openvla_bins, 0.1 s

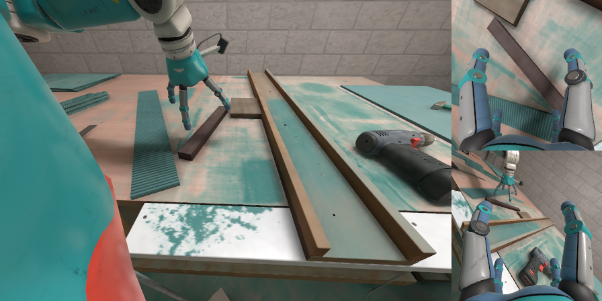R 313 -8 57, -55 -43 72, 83 -22 51, 126, tips 0 -73 123, 72 0 123, 0 72 123, -72 0 123. L -69 -121 392, 11 49 86, 96 17 -22, 126, tips 0 76 122, 76 0 121, 0 -75 122, -76 0 122. Camera 244, 0 -79 -61

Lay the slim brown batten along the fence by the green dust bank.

128 128 128 128 128 128 255 128 128 128 128 128 128 128 128 128 128 128 128 128 128 128 128 128 128 255 128 128 128 128 128 128 128 128 128 135 128 130
